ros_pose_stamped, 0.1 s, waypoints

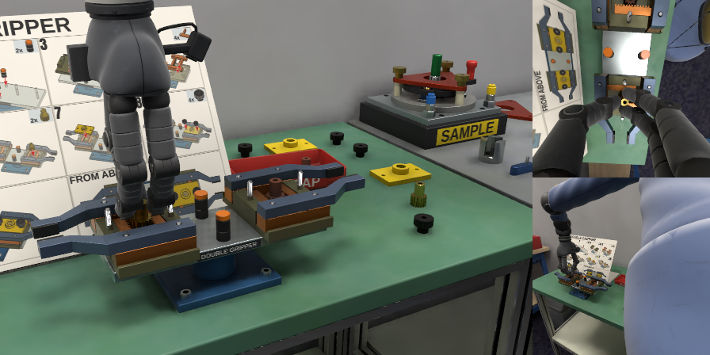R 670 193 116, 0 -1 -100, -96 30 0, 0, tips 0 -11 176, 15 11 179, -15 7 178. Camera 179 495 362, 66 -65 -38, -70 -71 0
pose: {position: {x: 0.6695, y: 0.1926, z: 0.1157}, orientation: {x: 0.593, y: -0.805, z: 0.005, w: 0.003}}
gripper: {position: 0.0000}
thumb: {thumb_x: 0.0000, thumb_y: -0.0113, thumb_z: 0.1763}
index: {index_x: 0.0152, index_y: 0.0107, index_z: 0.1787}
middle: {middle_x: -0.0152, middle_y: 0.0068, middle_z: 0.1777}

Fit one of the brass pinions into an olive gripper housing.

pose: {position: {x: 0.6712, y: 0.1926, z: 0.1117}, orientation: {x: 0.593, y: -0.805, z: 0.005, w: 0.002}}
thumb: {thumb_x: 0.0000, thumb_y: -0.0085, thumb_z: 0.1748}
index: {index_x: 0.0152, index_y: 0.0058, index_z: 0.1764}
middle: {middle_x: -0.0152, middle_y: 0.0044, middle_z: 0.1768}
